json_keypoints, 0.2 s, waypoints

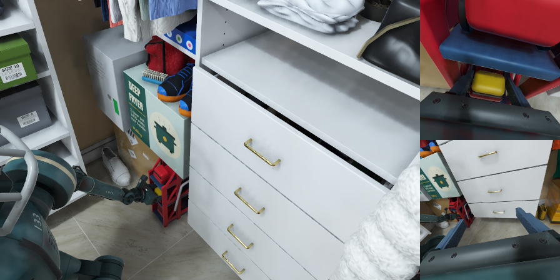R 426 -58 585, 43 86 -25, 89 -45 0, 110. L 290 639 229, 65 57 -49, 66 -75 -1, 71. Camera 481 -312 1508, 2 72 -69, 100 4 7
{"right": {"points": [373.4, -161.6, 615.7, 367.5, -28.6, 585.4, 483.6, -87.2, 584.9]}, "left": {"points": [211.7, 570.3, 287.8, 320.0, 605.0, 228.5, 260.4, 673.4, 229.1]}}

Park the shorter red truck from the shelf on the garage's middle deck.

{"left": {"points": [211.7, 570.4, 287.8, 323.3, 601.4, 228.5, 257.1, 677.3, 229.1]}}
